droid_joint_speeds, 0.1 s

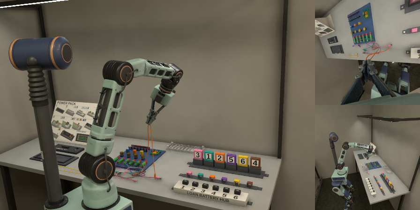R joints 9 17 9 87 25 86 -23, 472 116 1171, -15 47 -87, 29 -82 -49, 1. Torso joints 360. Base. Camera -633 -887 1644, 73 63 -26, 64 -77 -6

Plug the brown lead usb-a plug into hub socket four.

[0.10, 0.06, -0.02, -0.35, 0.38, 0.27, 0.33, 1.00, 0.000, 0.000, 0.000, 0.00]
